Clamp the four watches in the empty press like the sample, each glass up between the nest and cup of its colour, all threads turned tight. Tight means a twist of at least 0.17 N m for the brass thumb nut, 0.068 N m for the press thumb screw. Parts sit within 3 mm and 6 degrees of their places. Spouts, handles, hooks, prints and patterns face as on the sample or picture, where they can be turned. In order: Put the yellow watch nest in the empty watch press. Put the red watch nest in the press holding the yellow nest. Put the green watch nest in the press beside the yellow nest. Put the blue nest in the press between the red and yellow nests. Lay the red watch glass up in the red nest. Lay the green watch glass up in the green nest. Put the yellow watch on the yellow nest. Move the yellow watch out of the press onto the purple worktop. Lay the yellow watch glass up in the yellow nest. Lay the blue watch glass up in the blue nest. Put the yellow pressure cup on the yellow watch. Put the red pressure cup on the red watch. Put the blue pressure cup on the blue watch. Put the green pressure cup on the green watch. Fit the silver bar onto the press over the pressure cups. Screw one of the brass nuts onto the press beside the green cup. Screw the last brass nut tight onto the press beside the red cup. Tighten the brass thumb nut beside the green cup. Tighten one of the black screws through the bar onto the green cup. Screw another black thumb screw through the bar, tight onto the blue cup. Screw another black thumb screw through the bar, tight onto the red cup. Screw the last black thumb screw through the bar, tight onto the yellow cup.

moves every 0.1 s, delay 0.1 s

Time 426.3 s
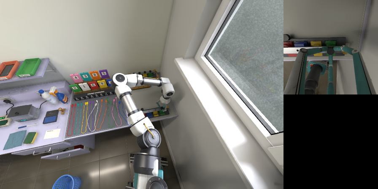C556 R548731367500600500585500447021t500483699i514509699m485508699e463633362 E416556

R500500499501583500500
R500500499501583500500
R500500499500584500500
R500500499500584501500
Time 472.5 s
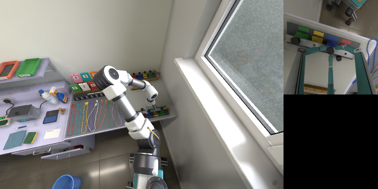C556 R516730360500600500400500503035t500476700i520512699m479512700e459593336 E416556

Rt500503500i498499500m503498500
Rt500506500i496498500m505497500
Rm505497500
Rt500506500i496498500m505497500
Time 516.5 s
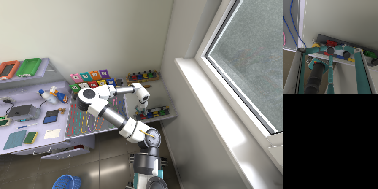C556 R501731357500600500598500519034t500477699i520511700m480512699e431615321 E416556

R501499499500417500500
R501499499500416500500e515480505
R501499499500416500500
R501499499500417500500
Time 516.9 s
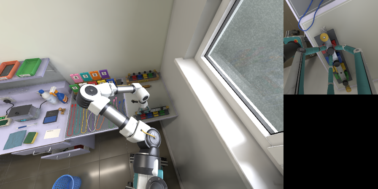C556 R501731357500600500546500589034t500477699i520511700m480512699e436608322 E416556

R501498498500417500500e519475504
R501498499500417500500
R501498499500417500500
R501499499500417500500e526473506
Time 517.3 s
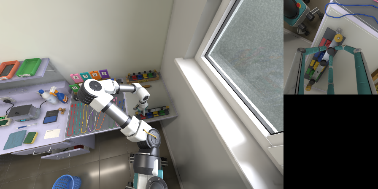C556 R501731357500600500460500592034t500477699i520511700m480512699e442600323 E416556

R501499499500417500500
R501499499500417500500
R501499499500417500500e536471507
R500499499501419500500t500502500i497499500m502499500
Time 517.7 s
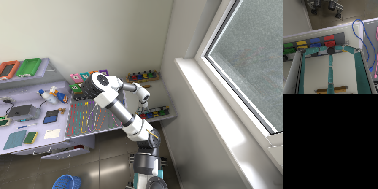C556 R501731357500600499404500526034t500477699i520511700m480512699e452590324 E416556

R500499499501428500500t500504500i495498500m504498500
R500499499501441500500
R501499499501461499500t500504500i496497500m504498500
R500499499500482499500t500504500i496497500m504498500
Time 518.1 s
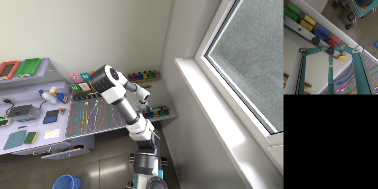C556 R501731357500600500409500459025t500481699i516510700m483510699e463583326 E416556

R501499499500507500500i500499500m504498500
R501499499500528500500t500502499i496497498m504498498
R501499499500550500500t500506498i490494496m509495496e472521500
R501499499500565500500t500507498i489494496m509494496
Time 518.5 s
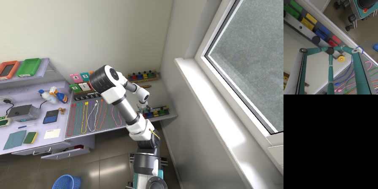C556 R501731357500600500403500477023t500482699i515509699m484510699e459585325 E416556

R501499499500575500500t500506498
R501499499501580500500t500506498m510494497e462534498
R501499499501582501500t500507498i488494496m511492496
R501498499501583501500t500508497i486493495m513492495
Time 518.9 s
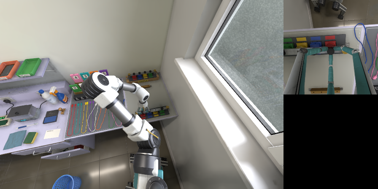C556 R501731357501600500417500556022t500483699i515509699m485509699e447594323 E416556

R501498499500583501500t500509497m513491495
R501498499500583501500e474531499
R501498499500583500500
R501498499500583501500i485492495e481527500
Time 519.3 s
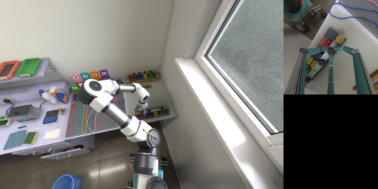C556 R501731357500600500492500600022t500483698i514509699m485509699e439604322 E416556

R501498499500583501500
R501498499500583501500e487524502
R501498499500583500500
R501499498500583500500e488522500
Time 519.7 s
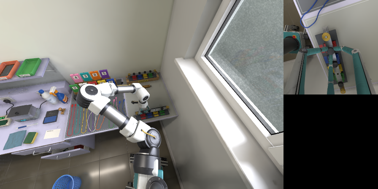C556 R501731357500600500572500569021t500483698i514509699m485509699e433612321 E416556

R501499498500583500500
R501498498500583500500
R501498498500583501500e491519501
R501498498500583500500
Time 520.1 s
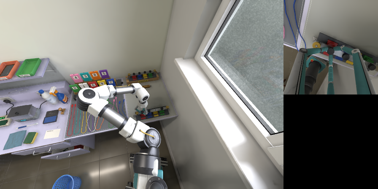C556 R501731357500600500599500487021t500483698i514509699m485509699e430618321 E416556

R501498498501583500500e493517499
R500498498500583500500
R500498499501583500500i485494494m513493495
R500498499500583501500e495515502
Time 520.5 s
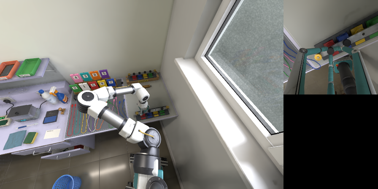C556 R502731357500600500552500415021t500483698i515508699m485509699e428623320 E416556

R500499499500583501500
R500498499500582501500e497511502
R501498499500573500500
R500498499500560500500
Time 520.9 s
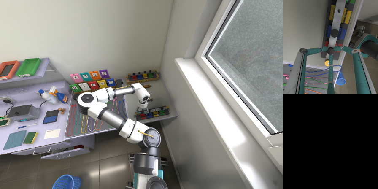C556 R501731357500600500469500405022t500483698i515509699m485509699e426627320 E416556

R500498499500539500500
hold
R501498499501509500500
hold
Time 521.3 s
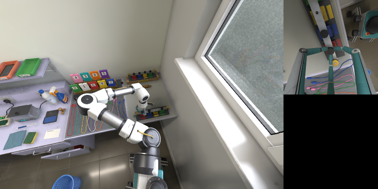C556 R501731357500600500439500421022t500483698i515509699m485509699e425629320 E416556

Ri484494495m512492496
R501498499500500500500
hold
Rt500506498i488495496m509494496
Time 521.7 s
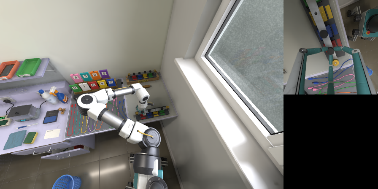C556 R501731357500600500438500422022t500483698i514509699m485509699e425629320 E416556

R500498499500499500500t500502500i496498499m503498499
R500498499500496500500t500499500i501500500m500501500
R500498499500486500500t500499500i501501500m499501500
R501498499500474500500t500498500i501501500m499501500
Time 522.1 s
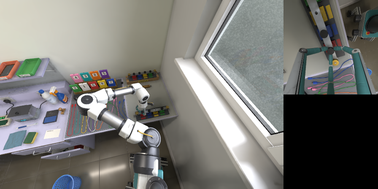C556 R501731357500600500441500419025t500481699i516510700m484510699e425629320 E416556

R501498499500455500500t500498500i502501500m498501500e504493503
R501499499500438500500t500497500i502501500m498501500
R501499499500426500500t500498500i503502500m497502500
R501499499500420500500e506487503
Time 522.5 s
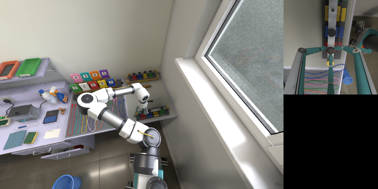C556 R501731357500600500494500400030t500478699i518511700m482511699e427626320 E416556

R501499499500418500500t500499500
R501499499500417500500i501500500m499500500
R501499499500417500500t500499501
R501499499500417500500e507485503
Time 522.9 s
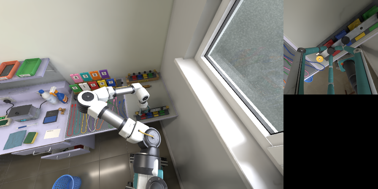C556 R501731357500600500573500432034t500477699i520512700m480512699e428622321 E416556

R501498499500417500500
R501498499500417500500
R501499498500417500500
R501499498500417500500e511483504
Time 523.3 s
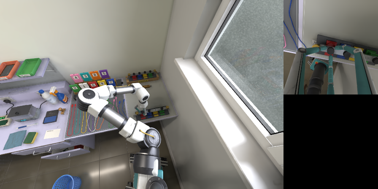C556 R501731357500600500599500515034t500477700i520512700m480512699e431616321 E416556

R501499499500417500500
R501499499500417500500
R501499499500417500500e514479504
R501499499500417500500
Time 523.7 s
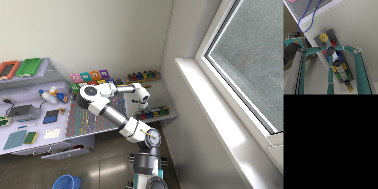C556 R501731357500600500551500586034t500477700i520512700m480512699e435610322 E416556

R501499499500418500500
R501499499500417500500e519475505
R500499499500417500500
R500498499500417500500
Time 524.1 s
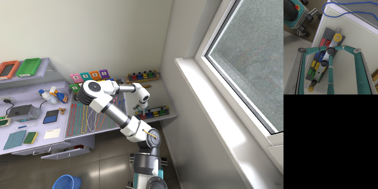C556 R501731357500600500465500594034t500477700i520512700m480512699e441602323 E416556

R501499498500417500500e527473506
R501499499500417500500
R501499499500417500500e534470507
R501499499501419500500t500504500i497498500m502499500
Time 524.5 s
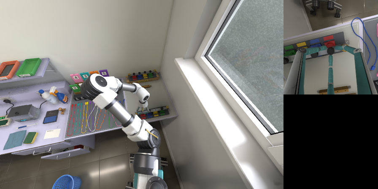C556 R501731357500600500405500532034t500477700i520512700m480512699e450592324 E416556

R501499499501430500500t500506500i495497500m504498500
R501499499501444500500t500506500
R500499499500465499500t500506500i495497500m504498500
R500499499500484499500t500501500i495497500m504498500
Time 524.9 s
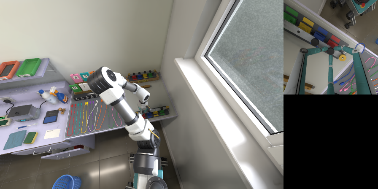C556 R501731357500600500406500466024t500482700i516509700m483510700e459585326 E416556

R500499499500506500500t500503499i497498499m502499499
R500499499500525500500t500508497i493496497m507496497
R501499499500547500500t500513496i488494495m512494496e476520500
R500498499500564500500t500513495i486493494m514492495
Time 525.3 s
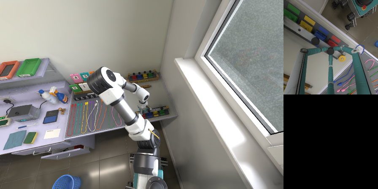C556 R501731357500600500401500483022t500483700i515508700m484510699e456587325 E416556

R500498499501575500500t500512496
R500498499501580500500m513491495e465532497
R500498500501581501500
R501498500501582501500
